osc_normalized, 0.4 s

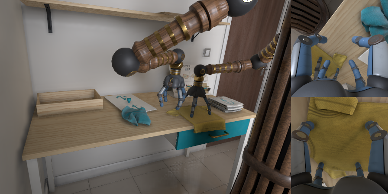R 519 -42 18, 0 0 -100, -70 71 0, 195, tips 0 -109 179, 110 0 179, 0 110 179, -110 0 179. L 445 208 120, 1 0 -100, 2 100 0, 110, tips 0 65 179, 65 0 179, 0 -64 179, -64 0 179. Base. Camera -416 814 498, 85 -42 -32, -42 -90 7

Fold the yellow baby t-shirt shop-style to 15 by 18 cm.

[0.014, -0.003, 0.001, 0.000, 0.000, 0.000, -1.00, 0.000, -0.009, -0.001, 0.000, 0.000, 0.000, 0.000, 0.000, 0.000, 0.002, -0.006, 0.004, 0.000, 0.000, 0.000, 0.000, 0.000, 0.000, -0.13, 0.000, 0.000, 0.000, 0.000, 0.000, 0.000, 0.000, 0.000, 0.000, 0.000, 0.000, 0.000, 0.000, 0.000, 0.000]
